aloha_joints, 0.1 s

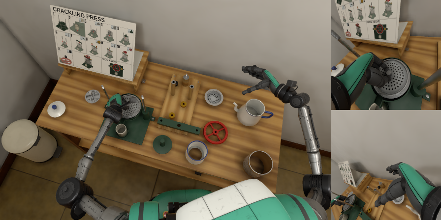R joints 31 46 -11 97 84 -50 41, 589 -217 324, 16 89 -43, 98 -18 1, 96, tips 15 -12 123, 21 106 124, 4 106 125, -13 107 122, -28 104 102. L joints 47 56 -54 87 44 -48 67, 601 316 106, 14 -31 -94, -90 -44 1, 3, tips 16 -33 124, 19 -57 126, 6 -45 63, -10 -43 56, -22 -42 51. Torso joints 310. Base. Camera 92 147 1202, 39 -2 -92, -5 -100 0
[0.821, 0.985, -0.947, 1.520, 0.770, -0.839, 1.162, 0.03, 0.016, -0.033, 0.124, 0.019, -0.057, 0.126, 0.006, -0.045, 0.063, -0.010, -0.043, 0.056, -0.022, -0.042, 0.051, 0.533, 0.800, -0.187, 1.686, 1.469, -0.878, 0.724, 1.00, 0.015, -0.012, 0.123, 0.021, 0.106, 0.124, 0.004, 0.106, 0.125, -0.013, 0.107, 0.122, -0.028, 0.104, 0.102, 0.310, 0.000, 0.000, 0.000]

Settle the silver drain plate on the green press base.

[0.811, 0.979, -0.948, 1.512, 0.760, -0.826, 1.166, 0.00, 0.020, -0.055, 0.116, 0.020, -0.035, 0.116, 0.006, -0.045, 0.063, -0.010, -0.043, 0.056, -0.022, -0.042, 0.051, 0.533, 0.800, -0.186, 1.685, 1.470, -0.878, 0.723, 1.00, 0.015, -0.012, 0.123, 0.021, 0.106, 0.124, 0.004, 0.106, 0.125, -0.013, 0.107, 0.122, -0.028, 0.104, 0.102, 0.310, 0.000, 0.000, 0.000]
